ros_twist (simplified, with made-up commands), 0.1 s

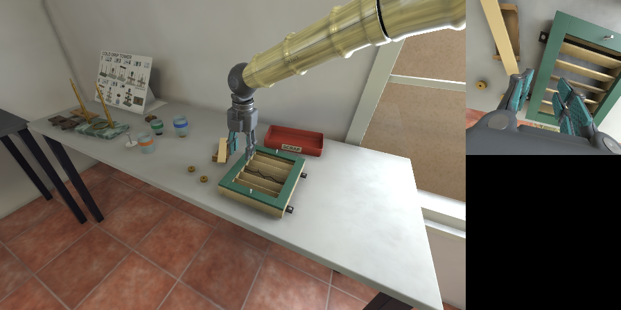R 708 106 97, 0 0 -100, -29 -96 -1, 46. Base. Camera 136 17 498, 79 16 -59, 20 -98 0

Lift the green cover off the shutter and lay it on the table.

twist: {linear: {x: 0.008, y: 0.001, z: -0.097}, angular: {x: -0.05, y: 0.04, z: -0.01}}
gripper: {position: 0.046}
cmd_vel: {linear: {x: 0.000, y: 0.000}, angular: {z: 0.00}}
